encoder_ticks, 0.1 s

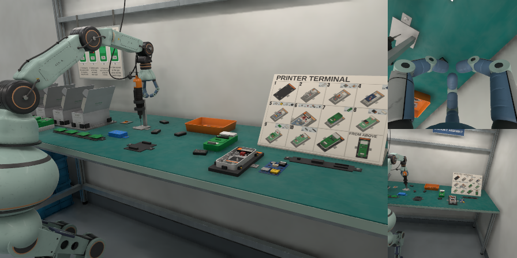R joints 2 42 52 0 76 -4, 627 -23 936, 1 -1 -100, 100 4 1, 14, tips 0 -15 133, 13 7 133, -13 7 133. Torso joints 191. Base. Camera -577 -1121 1172, 80 54 -25, 55 -83 -4
2068,2522,2637,2044,2907,2001,14,0,-15,133,13,7,133,-13,7,133,191,0,0,2048

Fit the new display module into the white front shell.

2025,2493,2743,2037,2817,2091,14,0,-16,133,13,8,133,-13,7,133,191,0,0,2048
